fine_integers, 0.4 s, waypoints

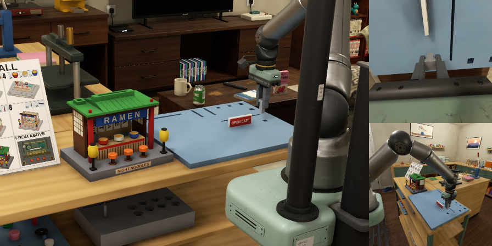R 564 -248 77, 0 0 -100, 100 -1 0, 19. Base. Camera -898 950 701, 80 -49 -35, -51 -86 4
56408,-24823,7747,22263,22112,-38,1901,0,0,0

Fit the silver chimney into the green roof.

58900,-10080,14247,22160,22301,-62,25,0,8,0
